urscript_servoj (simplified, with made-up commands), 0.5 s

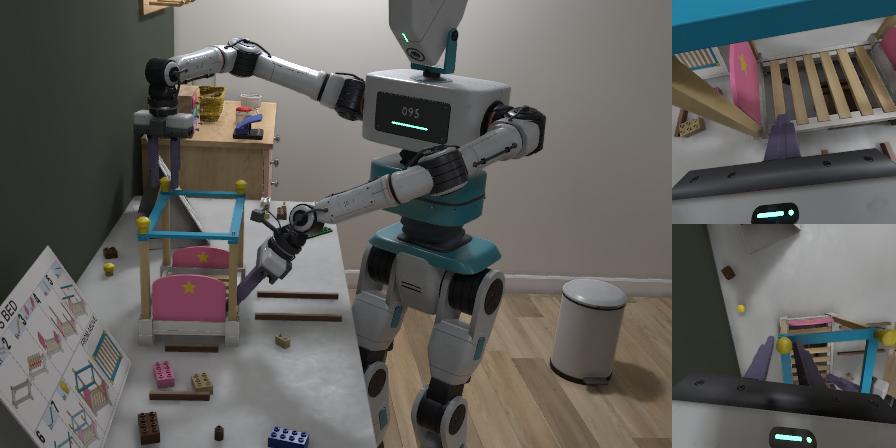R joints 120 52 -124 71 -70 87 164, 527 -428 270, 0 0 -100, -48 88 0, 37. L joints 83 -1 -117 65 72 -29 -144, 589 -141 69, 41 -46 -79, -74 -67 0, 0. Torso joints 386. Base. Camera 1603 900 772, -75 -57 -33, -62 78 6
right: servoj([2.0889, 0.9155, -2.1710, 1.2442, -1.2215, 1.5120, 2.8637])
right: rq_move(182)
left: servoj([1.4538, -0.0254, -2.0341, 1.1265, 1.2498, -0.5012, -2.5209])
left: rq_move(255)
set_torso([0.386])
set_base([0.000, 0.000, 0.0000])

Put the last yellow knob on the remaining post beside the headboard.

right: servoj([2.1385, 0.8984, -2.1472, 1.2050, -1.2185, 1.5892, 2.8071])
right: rq_move(160)
set_base([0.000, 0.000, -0.0002])
